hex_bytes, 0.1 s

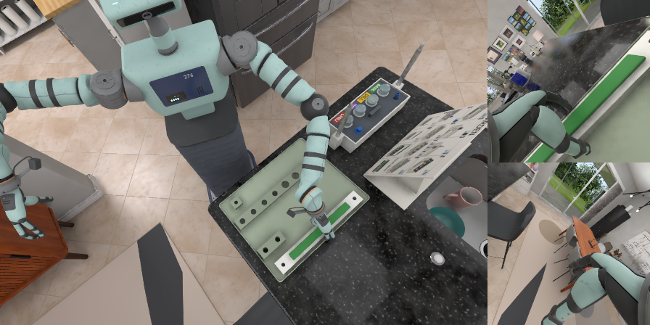R -633 590 145, 0 100 -1, 7 -1 -100, 81, tips 13 -10 103, 18 89 104, 3 90 105. L 159 960 155, 0 100 1, -63 0 77, 59, tips 13 -3 105, 20 -75 105, 5 -75 105. Base. Camera 1904, -12 90 42, 99 13 0

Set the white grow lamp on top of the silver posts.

80080080080080080000080080080080080080080080080080081A80F800800800445800800800800800800800800800800800800
